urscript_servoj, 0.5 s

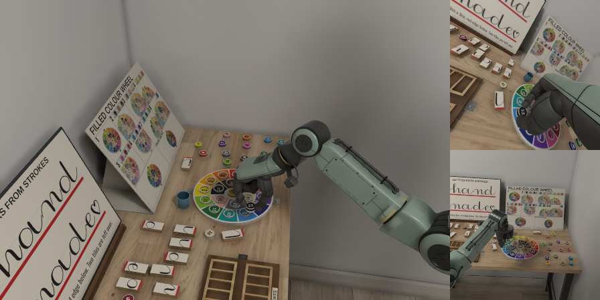R joints 32 1 110 11 -76 -17, 526 -211 79, -1 0 -100, 97 -25 -1, 9, tips 19 37 148, 21 76 150, 8 53 80, -13 49 72. Torso joints 712. Base. Camera 475 568 815, 13 -80 -59, -99 -17 2
servoj([0.5542, 0.0248, 1.9175, 0.1875, -1.3299, -0.2918])
rq_move(236)
set_thumb([0.019, 0.037, 0.148])
set_index([0.021, 0.076, 0.150])
set_middle([0.008, 0.053, 0.080])
set_ring([-0.013, 0.049, 0.072])
set_torso([0.712])
set_base([0.000, 0.000, 0.0000])

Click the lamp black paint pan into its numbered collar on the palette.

servoj([0.6181, 0.3285, 1.5072, 0.2136, -1.2237, -0.3480])
rq_move(255)
set_thumb([0.020, 0.048, 0.145])
set_index([0.023, 0.065, 0.146])
set_middle([0.008, 0.053, 0.077])
set_ring([-0.013, 0.051, 0.068])
set_base([0.000, 0.000, -0.0003])
